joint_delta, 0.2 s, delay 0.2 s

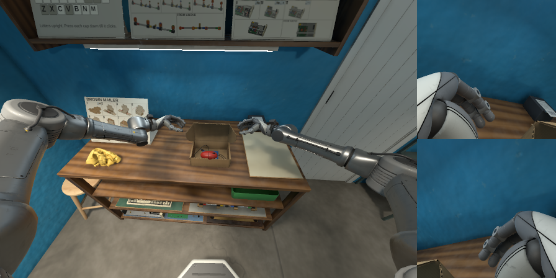R joints 49 57 -61 91 91 -11 51, 754 -177 1001, 5 88 -47, 100 -5 1, 37, tips 14 24 134, 25 78 135, 6 78 135, -11 78 131. L joints 78 53 -115 80 67 27 96, 772 160 1003, -6 -88 -47, -100 7 -2, 38, tips 14 -24 134, 25 -78 136, 7 -78 135, -11 -78 131. Torso joints 802. Base. Head 1 43. Camera 140 0 1505, 73 1 -69, 1 -100 0

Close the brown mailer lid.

R479472524506368486605501t500500500m500500499 L495494526515520471472499t500500500i500500500m500500500r500500500 B500500500 E500500
